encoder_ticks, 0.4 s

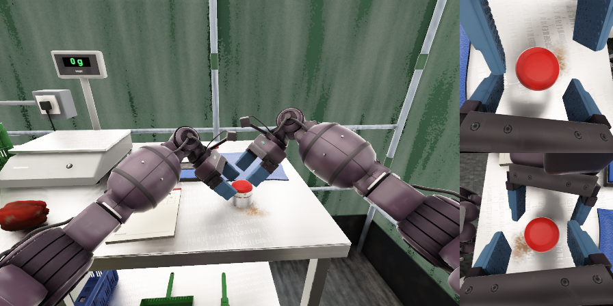R joints 88 42 -32 71 -79 90 -60, 786 -85 99, -16 68 -72, 98 22 -1, 80. L joints 88 24 -26 64 -95 87 -56, 792 -41 60, -12 -72 -68, -98 18 0, 84. Torso joints 131. Camera 295 -6 364, 92 -6 -39, -6 -100 0
3051,2525,1681,2854,1154,3078,1367,80,3046,2322,1751,2782,971,3033,1406,84,131

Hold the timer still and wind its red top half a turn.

3033,2516,1671,2851,1142,3059,1353,72,3027,2314,1741,2773,965,3013,1386,74,132
